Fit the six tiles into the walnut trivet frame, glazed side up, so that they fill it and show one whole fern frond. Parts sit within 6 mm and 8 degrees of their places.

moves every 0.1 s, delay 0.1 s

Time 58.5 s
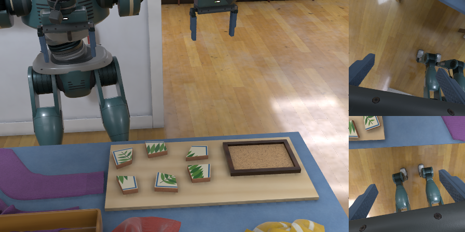C534 R430620504500600499403500475110e357576515 L528626551499600500403499474110e532576625

hold
B503502499
B510508497
B520515493
B530522490
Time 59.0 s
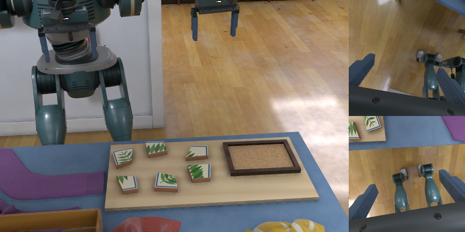C534 R433620501500600499403500476110e360576512 L531626547500600500403500475110e536576621

B538527487
B544531486
B546533485
B545533485
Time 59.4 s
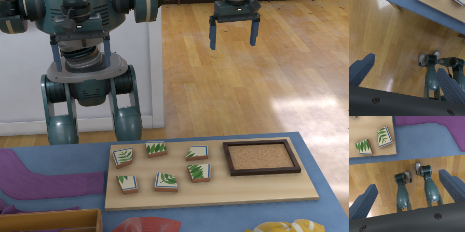C534 R445620486500600499402500480110e372576500 L545626527499600500402499479110e553576602

B542531485
B537527487
B530521490
B520515493
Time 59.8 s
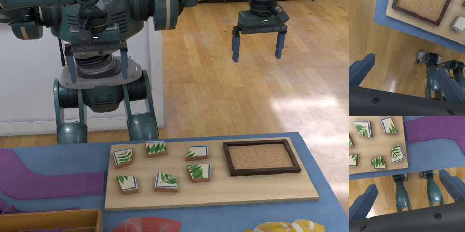C534 R457620471500600499401500484110e383576489 L559626508499600501401499483110e568576583

B510507497
hold
hold
hold
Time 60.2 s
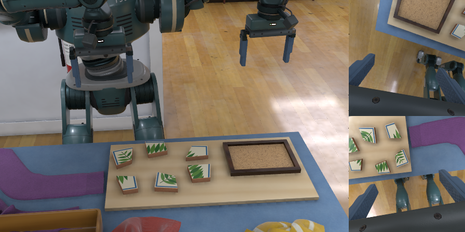C534 R457620470500600499401500484110e385576487 L559626507499600500401499483110e570576580

hold
hold
hold
R494500501 L501504505500501500460
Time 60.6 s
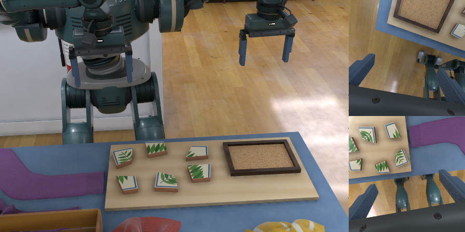C534 R457620470500600499401500484110e385576487 L559626507499600500401499483110e570576580

R488500502 L502509510500501499460
R482500503 L503514516500502499460
R478500505 L502518520500503500464
R476499505 L502520521500503500500
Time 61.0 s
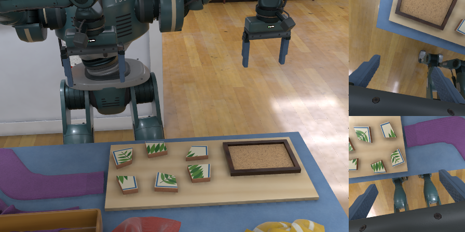C534 R450620471500600499401500484110e378576487 L560631513500600500401500486083e573587586

R478499504 L499519515500503500500e505530512
R480500503 L497518511e497495515
R481500503 L496517510500502500500e494482516
R482500504 L495517510500502500500e495488512
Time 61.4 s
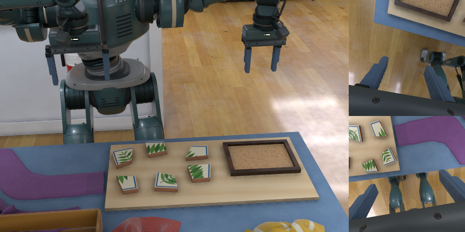C534 R440620473500600499401500484110e369577488 L559640518500600499400500491065e574591591

R483500503 L496518509500502500500e495489509
R483500503 L496518508500502500500
R474500505 L488523502500503500500
R460500507 L475534492501505500500
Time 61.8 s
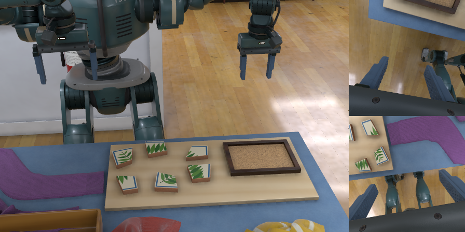C534 R433620474500600499401500484110e361578491 L556647520500600499400500494065e572589594

R453500507e457505518 L468537483501506500500
R457500507 L469530479500505500500e509581462
R463500507 L473522477499504500500e499574460
R464499507 L471518471500505500500e491565452
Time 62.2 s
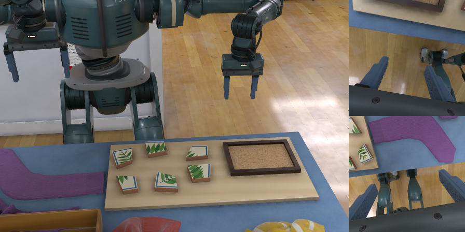C534 R415620478500600499401500484110e344581498 L543660512500600500400500502065e576617579

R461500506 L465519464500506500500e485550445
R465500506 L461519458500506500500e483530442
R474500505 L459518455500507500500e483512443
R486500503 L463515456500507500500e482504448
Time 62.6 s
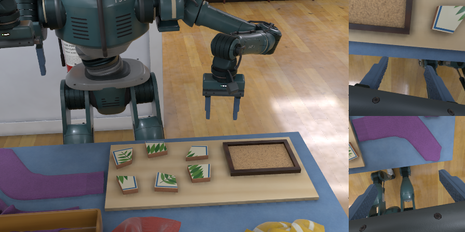C534 R401620480501600499401500484110e333584506 L527668496500600500401500511065e569632555

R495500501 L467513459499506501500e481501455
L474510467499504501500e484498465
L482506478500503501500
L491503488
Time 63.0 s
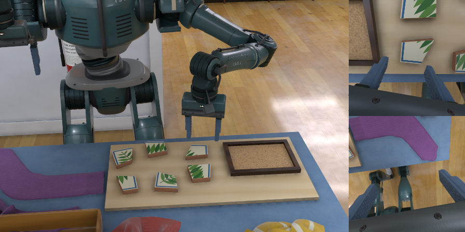C534 R400620480500600499401500484110e332585507 L516672482500600500402500518065e562632540

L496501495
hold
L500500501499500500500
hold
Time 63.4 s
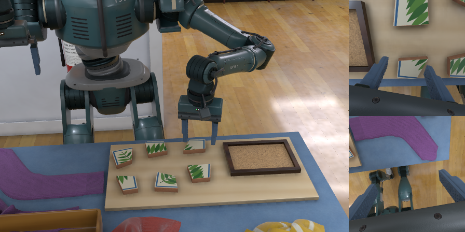C534 R400620480500600499401500484110e332585507 L515672480500600500402500518065e561632538

hold
L500497502500501500500
L499494506
L498494512501502500500
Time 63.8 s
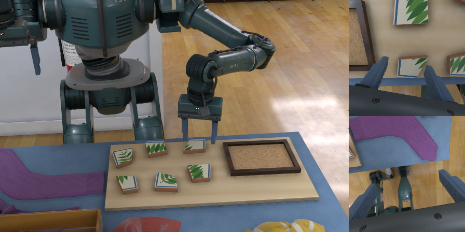C534 R400620480500600499401500484110e332585507 L515671482500600500402500519065e562632539

L497498516501502500500
L497501514501502500500
L498503509
L499502504500501500500
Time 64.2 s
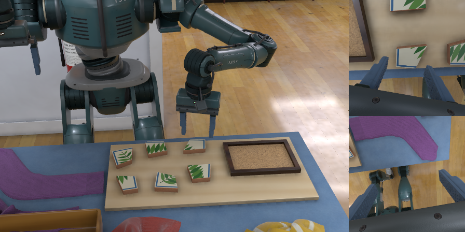C534 R400620480500600499401500484110e332585507 L514671487500600501402500522065e563632542

hold
hold
hold
L500505500
L500510500
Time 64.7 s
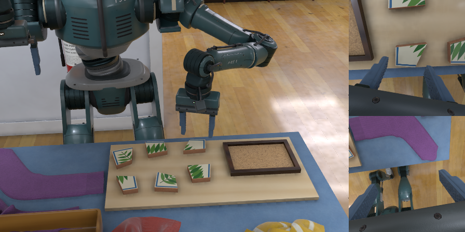C534 R400620480500600499401500484110e332585507 L514672487500600500402500522065e563632542

L500513500
L500514500
L500514500
L500513500
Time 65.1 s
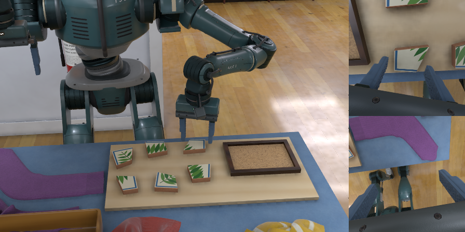C534 R400620480500600499401500484110e332585507 L514677487500600501402500522065e563634543

L500508500
L500504500499500500474
hold
hold
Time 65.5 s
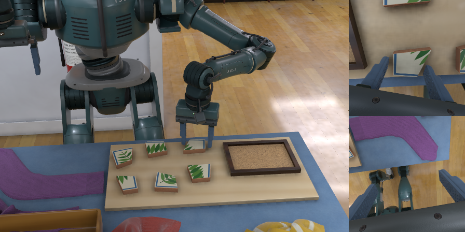C534 R400620480500600499401500484110e332585507 L514680487500600500402500522054e563635544

hold
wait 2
L500499500
L500494500
L500487500500499500500
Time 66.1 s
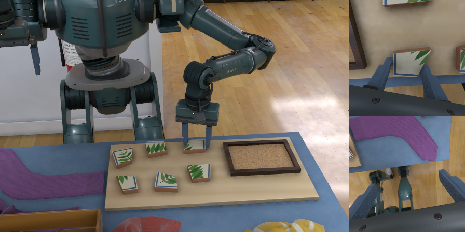C534 R400620480500600499401500484110e332585507 L514679487500600500402500522051e563635544

L503483499500495500500
L506482498500489500500
L512486497500479500500
L518491495500469500500
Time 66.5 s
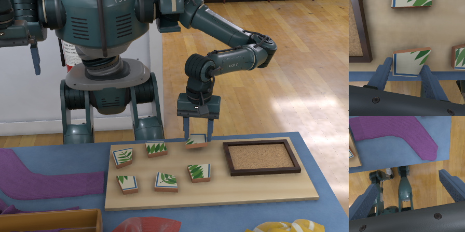C534 R400620480500600499401500484110e332585507 L516672487500600500400500506051e564633543

L522496494500461500500
L524499494500457500500
L527500494500454500500
L527500493500453500500e505496508
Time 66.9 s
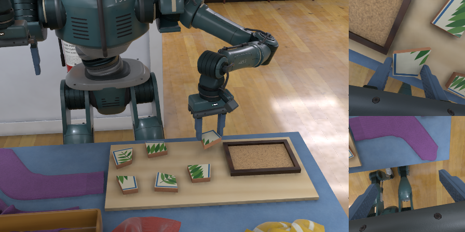C534 R400620480500600499401500484110e332585507 L525671484500600500411500455051e566632547

L526500493500453500500
L526500493499454500500
L523502494499459500500
L520504495500464500500
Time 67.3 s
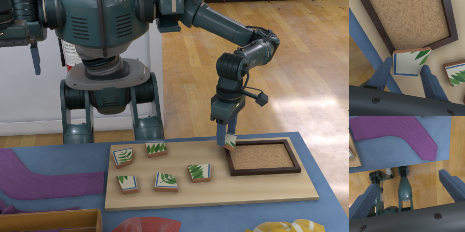C534 R400620480500600499401500484110e332585507 L536672481500600500459500409051e567632549

L514506496500475500500
L509507498500484499500
L504505499500492499500
hold
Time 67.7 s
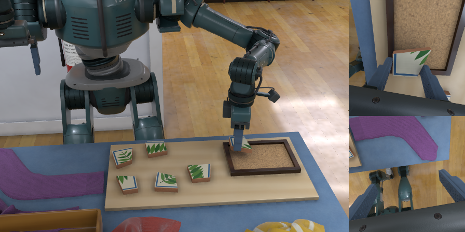C534 R400620480500600499401500484110e332585507 L542674480500600500492500400051e567633550

L500500500
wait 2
L500500499500501500500
L500500498500502500500
L500503498
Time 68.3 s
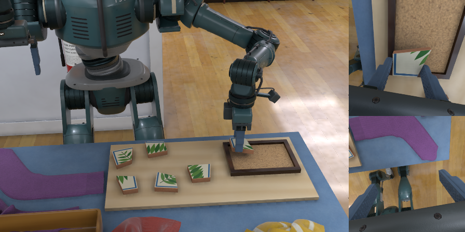C534 R400620480500600499401500484110e332585507 L542674480500600500491500400051e567633550

L499507499
L498509501
L498508501
L498506501
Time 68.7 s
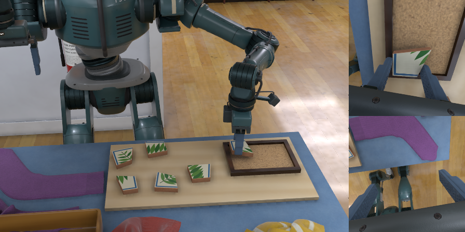C534 R400620480500600499401500484110e332585507 L541677480500600500490500400051e567634550

L498504501
hold
hold
hold
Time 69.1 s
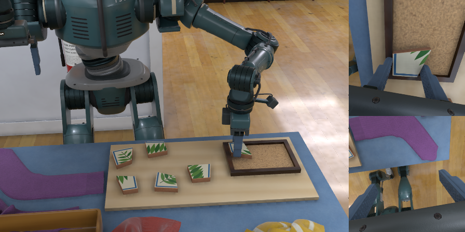C534 R400620480500600499401500484110e332585507 L541678480500600500490500400051e566634550

L500501501500500501510
L500501501500500501507
L500501501500500500500
hold
L500497500
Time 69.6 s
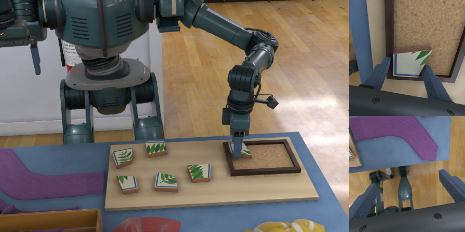C534 R400620480500600499401500484110e332585507 L541679480500600500490500401058e567634550

L500492499
L498487498500500500507
L493483495
L485483490500501500500
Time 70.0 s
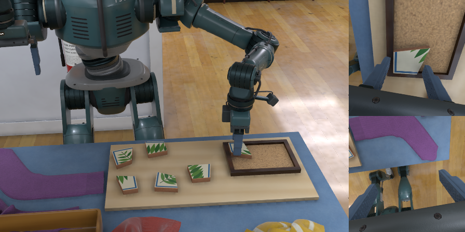C534 R400620480500600499401500484110e332585507 L540675480500600500490500401064e566633549

L475488483500502500500
L466494477500502500500e484498468
L460498472500503500500e480495464
L457499470500503500500e475496462
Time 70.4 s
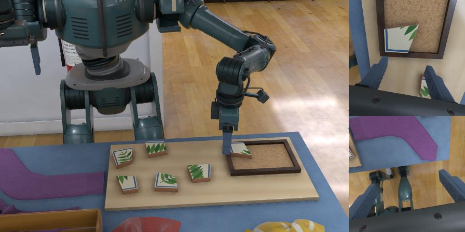C534 R400620480500600499401500484110e332585507 L529670472500600500487500401065e560632536

L456500469500503501500
L456500470500502501500
L455501469500503500500
L458502471
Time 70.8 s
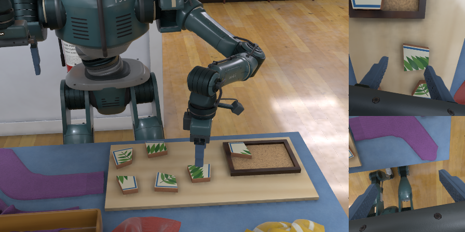C534 R400620480500600499401500484110e332585506 L510670459499600501483501401065e545632520

L463504475499502500500
R500500500 L471507481499502500500
L481510487
L490509492
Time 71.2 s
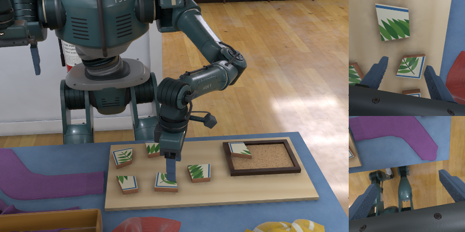C534 R400620480500600499401500484110e332585507 L496672449500600500480500402065e533632512

L497505497
hold
hold
hold
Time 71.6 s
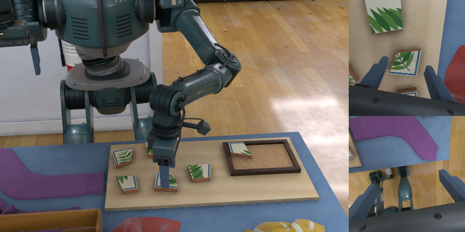C534 R400620480500600499401500484110e332585507 L494674448500600500480500402065e532632512

L500504500500501500500
L501509501
L501512501
L500512500
